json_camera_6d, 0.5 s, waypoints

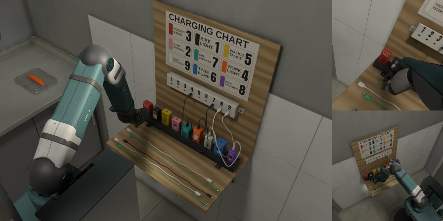R -127 64 1512, -18 59 79, 65 -54 54, 0, tips 15 38 124, 16 56 125, 6 43 74. Base. Camera 1989, 0 -74 -67
{"arm": {"position": [-0.127, 0.064, 1.512], "rotation": [-0.742, -0.608, 0.282, 0.646, -0.535, 0.544], "gripper": 0.000, "thumb": [0.015, 0.038, 0.124], "index": [0.016, 0.056, 0.125], "middle": [0.006, 0.043, 0.074]}, "base": [0.000, 0.000, 0.000]}

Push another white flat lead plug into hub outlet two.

{"arm": {"position": [-0.156, 0.068, 1.539], "rotation": [-0.756, -0.601, 0.258, 0.620, -0.533, 0.575], "gripper": 0.000, "thumb": [0.015, 0.038, 0.124], "index": [0.016, 0.056, 0.125], "middle": [0.006, 0.043, 0.074]}, "base": [0.000, 0.000, 0.000]}
